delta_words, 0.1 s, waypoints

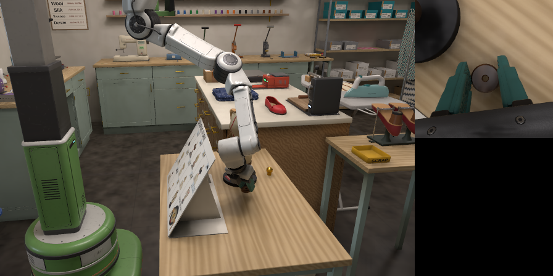R 145 607 1089, 33 85 42, 79 0 -62, 35. Base. Camera 654, 0 35 94, 100 1 0

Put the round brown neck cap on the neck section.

R up 12 tipaway 0 close 34 B500500500
